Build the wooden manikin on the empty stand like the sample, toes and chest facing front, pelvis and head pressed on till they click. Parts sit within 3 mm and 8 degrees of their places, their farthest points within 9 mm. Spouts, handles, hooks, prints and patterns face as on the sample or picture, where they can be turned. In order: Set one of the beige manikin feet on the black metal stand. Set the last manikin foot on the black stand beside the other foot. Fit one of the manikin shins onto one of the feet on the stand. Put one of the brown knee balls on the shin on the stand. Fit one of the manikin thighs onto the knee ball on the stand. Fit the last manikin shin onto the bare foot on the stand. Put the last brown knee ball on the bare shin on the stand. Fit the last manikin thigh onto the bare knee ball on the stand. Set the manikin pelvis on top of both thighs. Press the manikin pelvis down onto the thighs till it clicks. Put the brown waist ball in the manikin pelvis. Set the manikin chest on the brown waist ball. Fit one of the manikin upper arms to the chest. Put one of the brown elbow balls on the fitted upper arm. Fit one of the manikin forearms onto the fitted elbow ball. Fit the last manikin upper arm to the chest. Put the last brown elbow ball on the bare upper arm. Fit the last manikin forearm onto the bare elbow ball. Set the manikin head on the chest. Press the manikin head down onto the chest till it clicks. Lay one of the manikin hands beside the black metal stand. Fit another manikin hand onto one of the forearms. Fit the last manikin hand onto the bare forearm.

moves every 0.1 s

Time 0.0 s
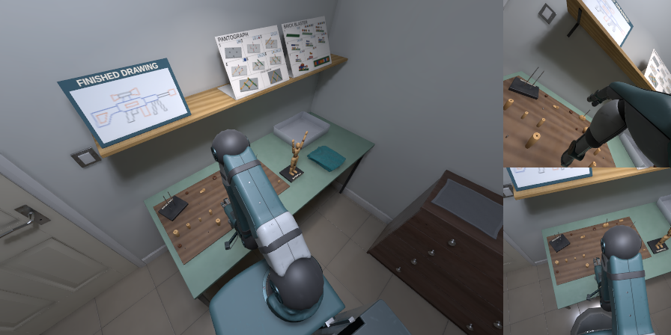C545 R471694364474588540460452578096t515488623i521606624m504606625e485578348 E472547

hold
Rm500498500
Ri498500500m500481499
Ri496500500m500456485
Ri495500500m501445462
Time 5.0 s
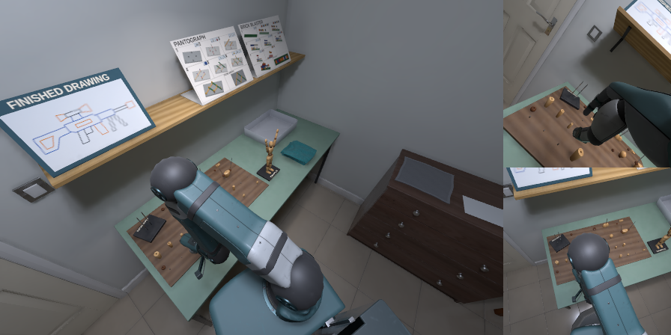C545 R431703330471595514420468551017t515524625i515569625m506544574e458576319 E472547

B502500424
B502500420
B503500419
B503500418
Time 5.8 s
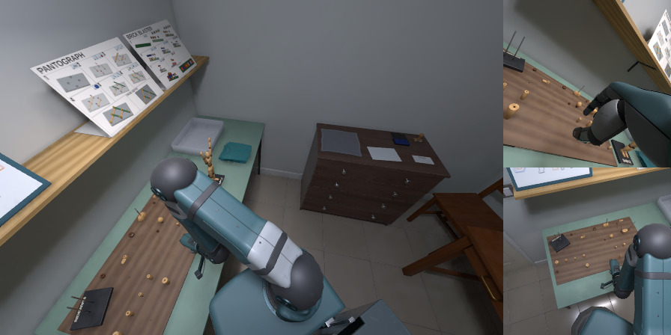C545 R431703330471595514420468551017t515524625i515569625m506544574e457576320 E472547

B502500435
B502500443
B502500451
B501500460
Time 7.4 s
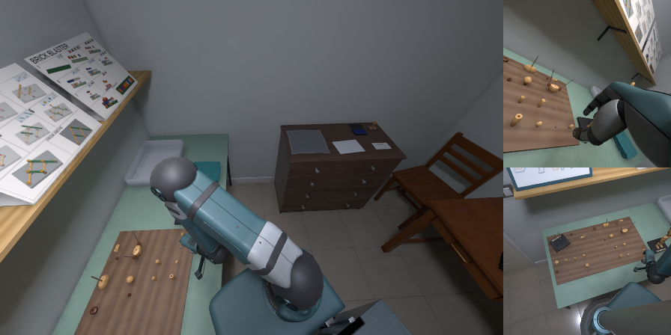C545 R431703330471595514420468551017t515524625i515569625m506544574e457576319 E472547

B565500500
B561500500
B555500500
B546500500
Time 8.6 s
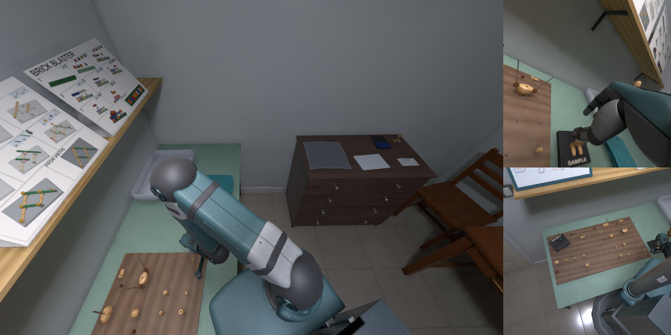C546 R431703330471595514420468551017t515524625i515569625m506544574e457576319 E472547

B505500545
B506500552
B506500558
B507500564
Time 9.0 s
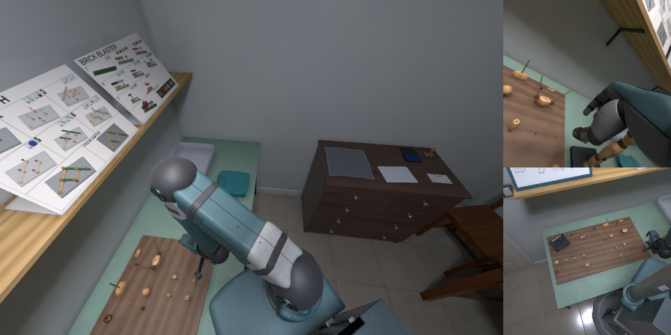C546 R431703330471595514420468551017t515524625i515569625m506544574e457576319 E472547

R500500499 B507500570
B508501576
B508501579
B509501581
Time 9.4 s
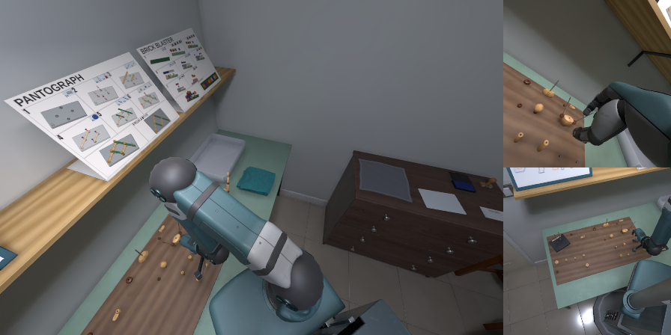C545 R431703330471595514420468551017t515524625i515569625m506544574e456576317 E472547

R500500500500500500500 B509501582
B509501583
B509501583
B509501582
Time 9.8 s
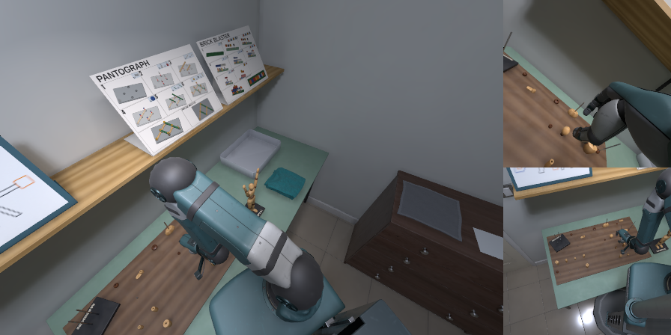C545 R431703330471595514420468551017t515524625i515569625m506544574e456576317 E472547

B508501580
B508501576
B508501572
B507501567
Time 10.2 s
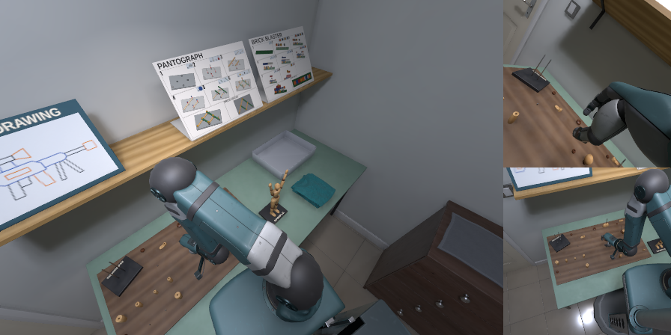C545 R430703330471595514420468551017t515524625i515569625m506544574e457576319 E472547

B506501561
B506501554
B505500547
B504500539
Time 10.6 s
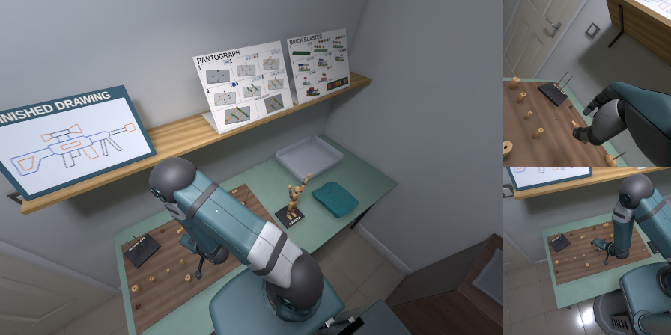C545 R431703330471595514420468551017t515524625i515569625m506544574e457576319 E472547

B503500531
R501499500 B502500522
R501500501 B501500514
hold
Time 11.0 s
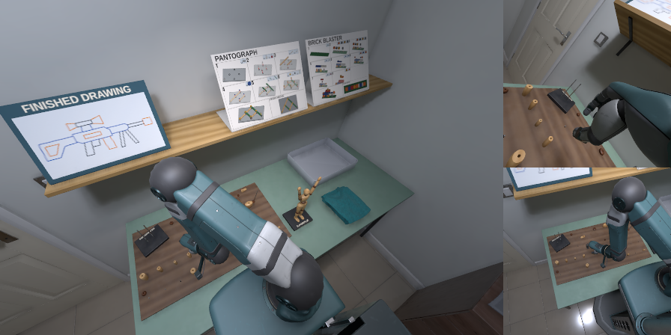C545 R431703330471595514420468551017t515524625i515569625m506544574e457576319 E472547

hold
hold
R500501500
R500505500e500505500
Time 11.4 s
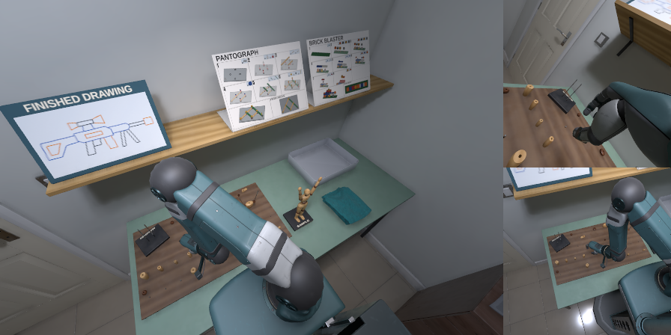C545 R431704330471595514420468551017t515524625i515569625m506544574e457576319 E472547

R500512500e500512500
R500519500e500519500
R500525500e498525501
R500525500e498525501
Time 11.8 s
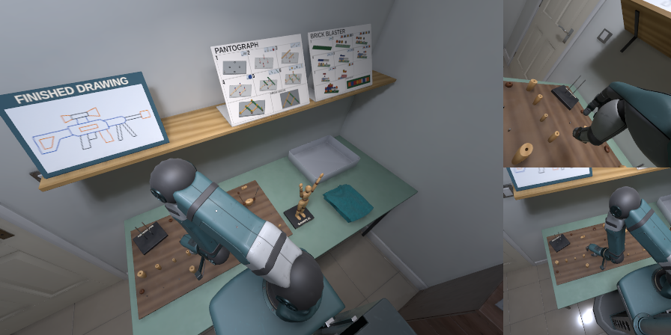C545 R431705330471595514420468551017t515524625i515569625m506544574e457576320 E472547

R500523500e499523501
R500521500e500521500
R500521500e500521500
R500520500e500520500
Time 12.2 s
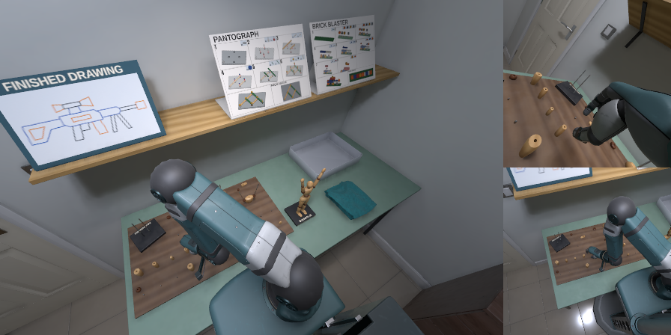C545 R431705330471595514420468551017t515524625i515569625m506544574e456577320 E472547

R500519500e500519500
R500518500e501518500
R501517500e502517499
R501513500e503512498
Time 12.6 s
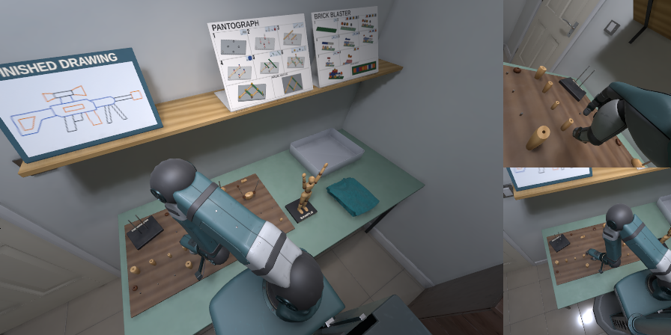C545 R431704330471595514420468551017t515524625i515569625m506544574e457576319 E472547

R500506500
hold
hold
hold
hold
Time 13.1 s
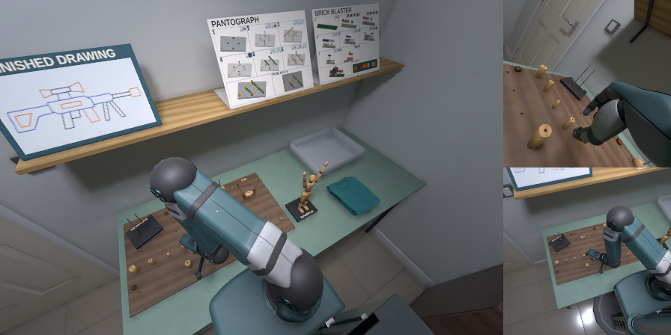C545 R431703330471595514420468551017t515524625i515569625m506544574e457576319 E472547

R497500511499502498500t500499500i500501500
R493500522498504496500
R489501535497505495500
R486502544497507494500
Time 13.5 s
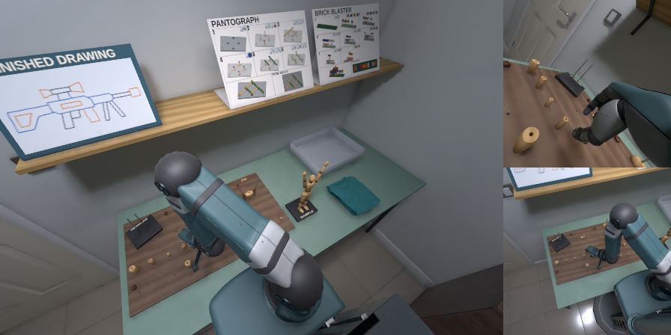C545 R428704338476596513421473555018t515524625i515570625m506544574e461573322 E472547

R484505550496507493500
R484508553495507492500
R484512554495506492500
R484515553495505492500
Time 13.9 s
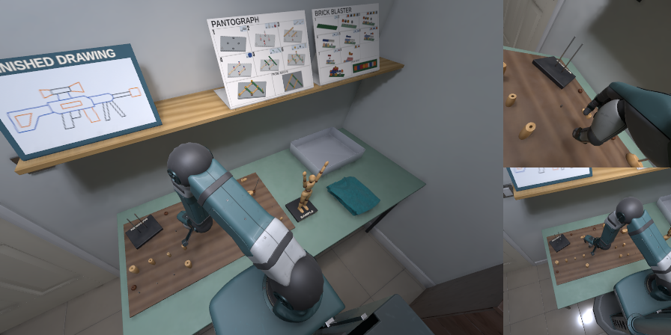C545 R421707360488599508425486564018t515524625i515570625m506544574e465573328 E472547

R485518551495505493500
R485521550495505494500
R486524548495504494500
R488524544496503494500
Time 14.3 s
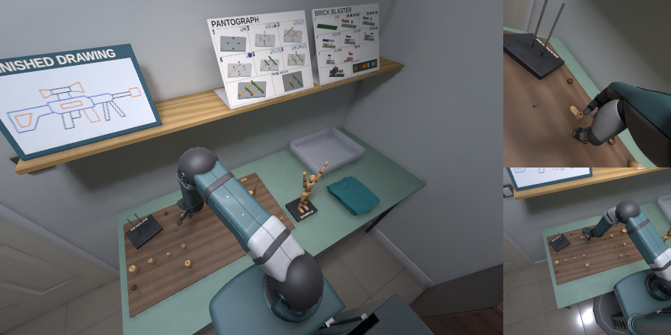C545 R414716380499600500429499570018t515524625i515570625m506544574e465585336 E472547

R491520536497502496500
R493516526498502497500
R497509514
R499503505
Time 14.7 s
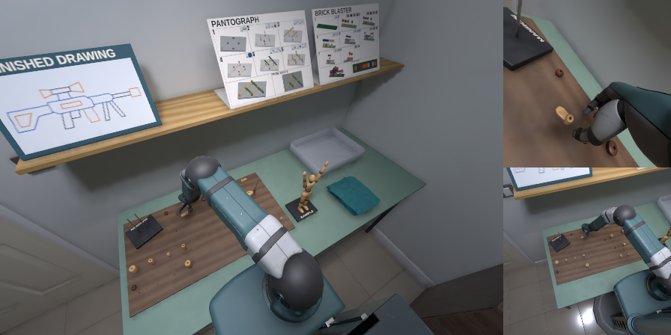C546 R412723391504600496431506572018t515524625i515570625m506544574e466595341 E472547

R500500501500500500500
hold
hold
R498502496
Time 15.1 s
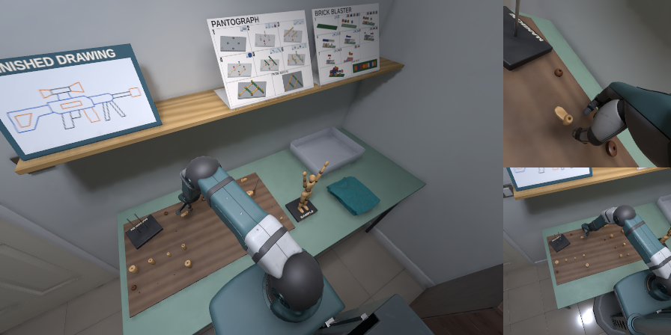C545 R411723392504600496431506572018t515524625i515570625m506544574e466595341 E472547

R496503493500499500500
R496504493500498500500
R496503494
hold
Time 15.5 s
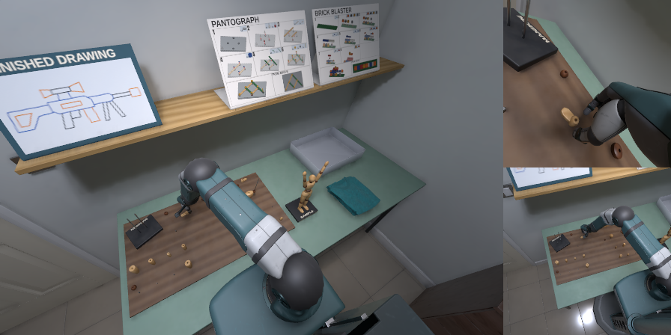C545 R410725389504600496429506571018t515524625i515570625m506544574e464596340 E472547

R499500498
hold
hold
R499504498501499500500
R497507496
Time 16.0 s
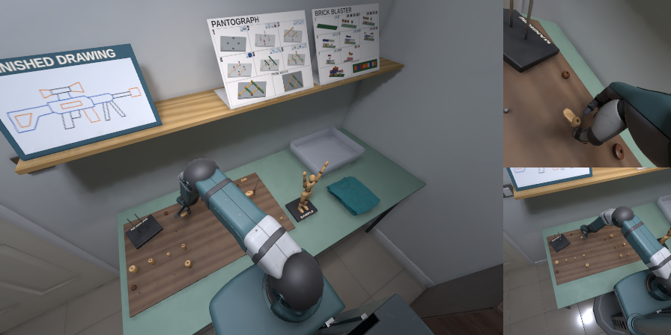C545 R409725388504600496429505570018t515524625i515570625m506544574e464597340 E472547

R497508497
R498507498500500500500
R500505499
hold
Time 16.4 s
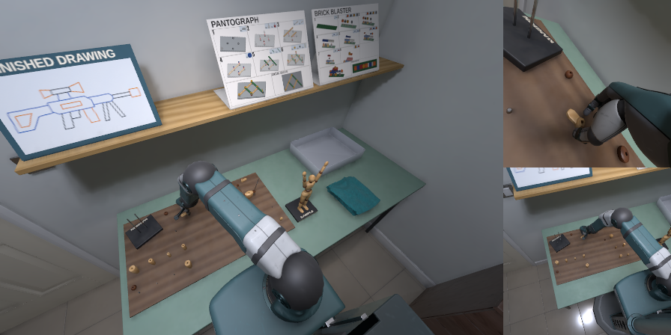C545 R408727388503600497429504570018t515524625i515569625m506544574e463599340 E472547

Ri500502501
R501505498
Ri500503501
R502507497
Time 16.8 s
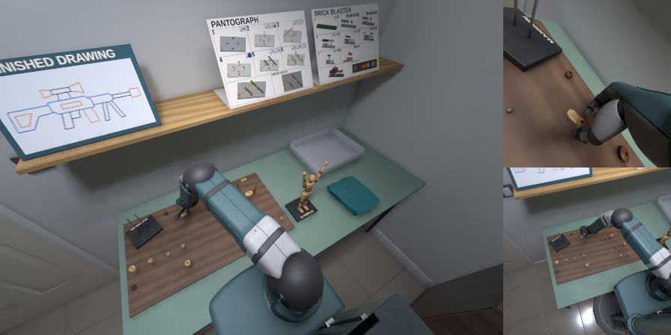C545 R408727388503600497429504570017t515524625i515569625m506543574e463599340 E472547

R502508496
R502509496i500504501
hold
hold
Rt500506500i500496500
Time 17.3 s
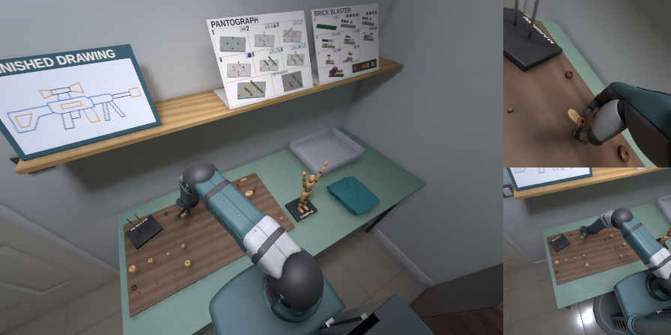C545 R408727388502600498429503570018t515524625i515570625m506544574e463599340 E472547

Ri500495500
Rt500506500
Rt500505500i501495500
Rt500504500i501495500
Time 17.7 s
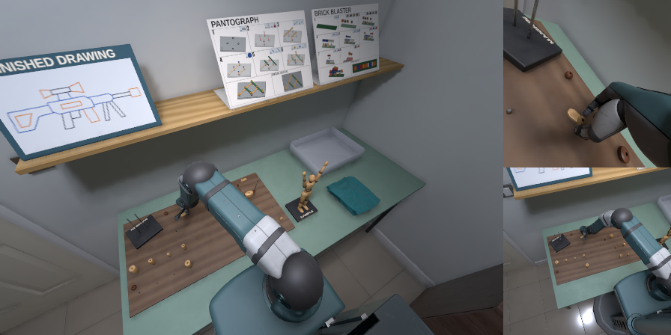C545 R408727388502600498429503570010t515530625i515568625m506543574e463599340 E472547

Rt500505500i501494500
Rt500505500i501494500
R503509496t500505500i501493500
Rt500505500i501492500
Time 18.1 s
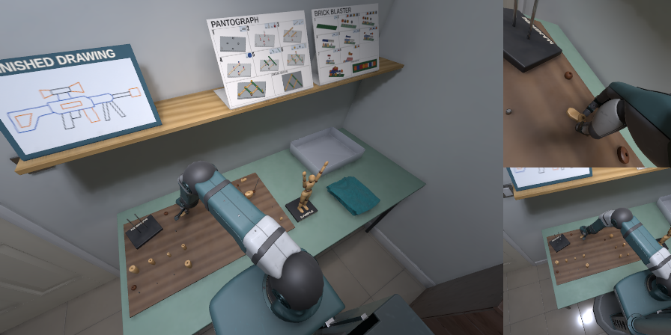C545 R408727388502600498429503570005t515535625i515567626m506543574e463599340 E472547

Rt500502499i501494499
Rt500504498i501492497m500500498
Rm500500497
R503509496499498497500t500505499i502489498m500500497
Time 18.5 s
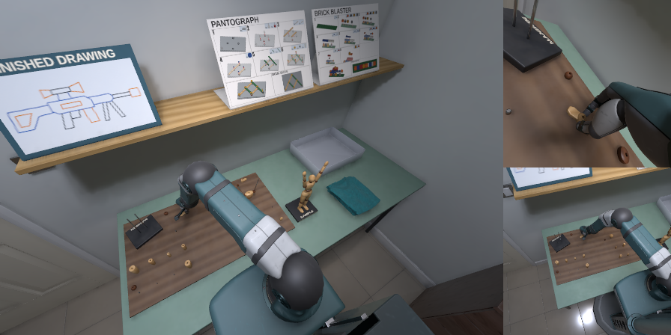C545 R408727388502600498429503570003t515537624i515567626m506544573e463599339 E472547

R503509495500495496500m500500497
R502509495502492494500m500500497
R502509495503489493500
R502510494504486492500t500505499
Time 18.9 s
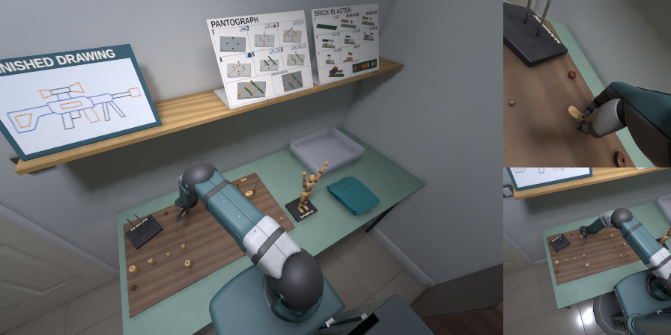C545 R408727388505600502423503564002t515538624i515566627m506544569e462599339 E472547

R501510493506485492500
R501510492507484492500
R501510491507484492500
R502510491508484493500m500500499
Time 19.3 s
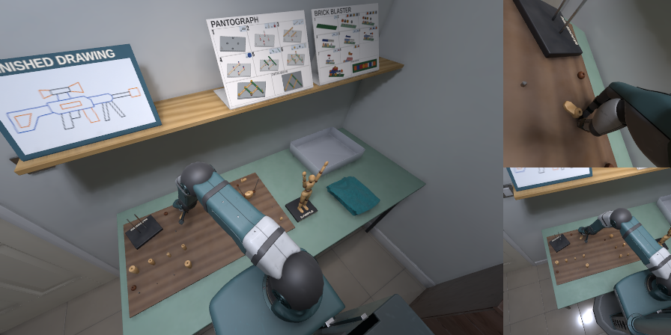C545 R408727388512598518410503544000t516542624i515565626m506544569e462598338 E472547

R502510491508484493500
R502510491509485494500
R503510491509485494500
R503510491510485494500
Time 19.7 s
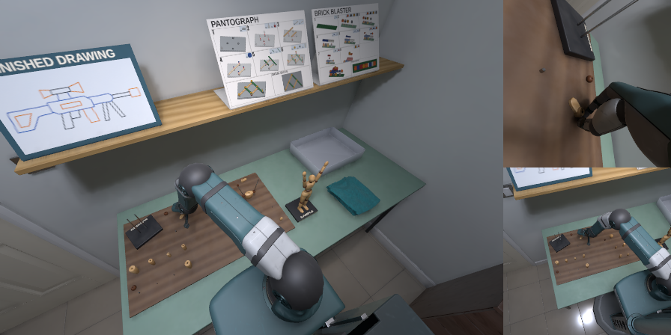C545 R408727388512592536403503525000t515542623i515563626m507544568e461598337 E472547

R503511491510486495500
R504511492511487496500
R504511492512487496500
R504511492513488497500
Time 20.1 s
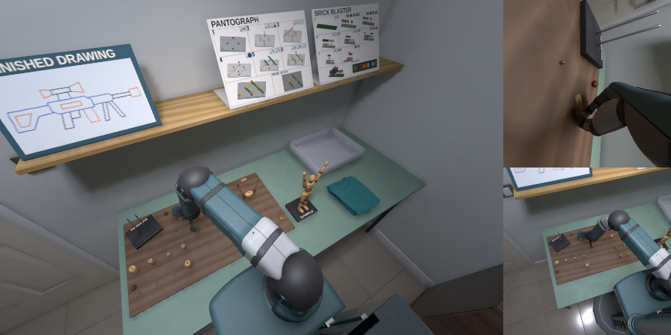C545 R408727387507585552400503509000t515543623i515562626m507544568e460600336 E472547

R505511492513488497500
R505511493511491497500
R504510494507494497500
R503509494501498497500
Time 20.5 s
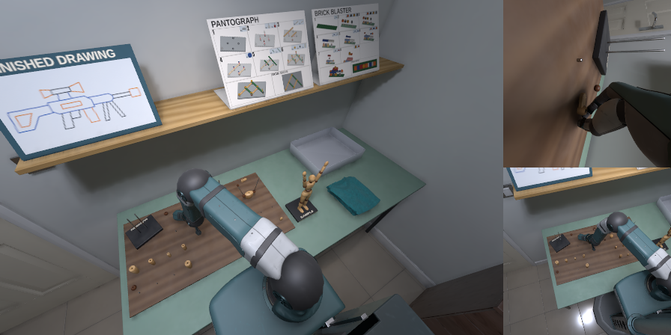C545 R408728387499572569400503495000t515543623i515562626m507544568e459603336 E472547

R503508495496500497500
hold
hold
R500500500500500500500
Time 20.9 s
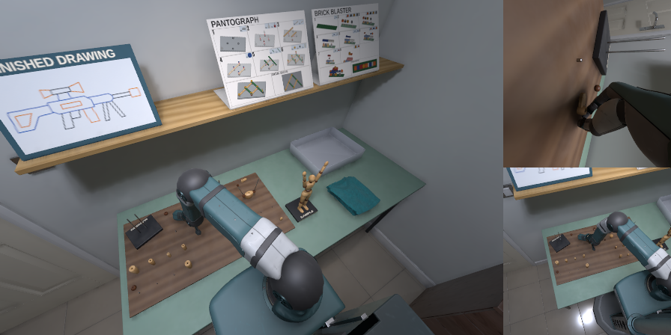C545 R408727387500573568400504495000t515543623i515562626m507544568e459602336 E472547

hold
hold
hold
hold
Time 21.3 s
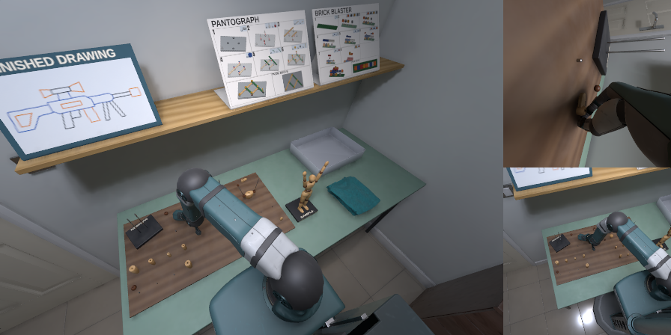C545 R408727387500573568400504496000t515543623i516557625m507544568e459602336 E472547

hold
R500502499501499499500
R501502497501498498500
R501502498498500499500
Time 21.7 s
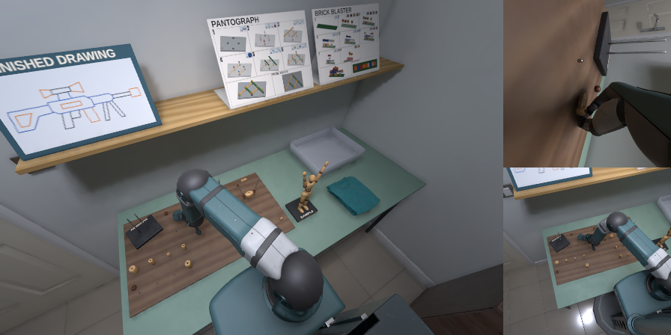C545 R408727386499572569400505494000t515542623i516557625m507544568e459602336 E472547

R501501499495503499500
hold
hold
hold
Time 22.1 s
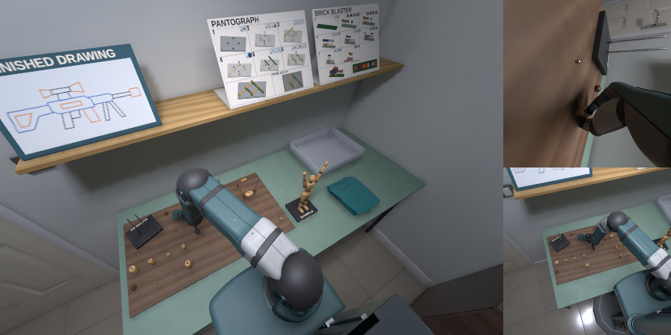C545 R408727386501575566400505496000t515543623i516557625m507544568e459601336 E472547

R499492499t501504498i501495498
R497481496499499500500t501507497i501492497m500501498
R489472489500497500500m500500497
R481469481500495500500t500499500i500500501m500500497
